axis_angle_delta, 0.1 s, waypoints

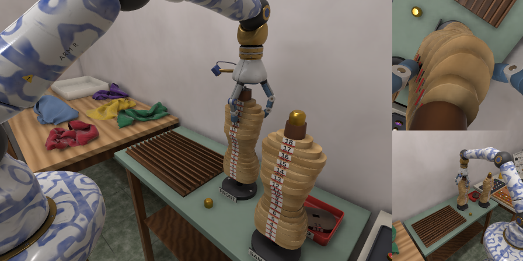R 635 -89 1030, 0 1 -100, 100 0 0, 82, tips 0 -55 147, 40 23 147, -40 23 146. Base. Camera 121 -441 1275, 60 67 -44, 73 -68 -4

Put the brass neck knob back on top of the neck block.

position: 0.0 0.0 1.0; rotation: 0.38 0.27 0.89 0.5; gripper: 10.1; thumb: 0.0 -0.5 0.0; index: 0.9 0.5 0.0; middle: -1.0 0.6 0.0
base: 0.0 0.1 0.0
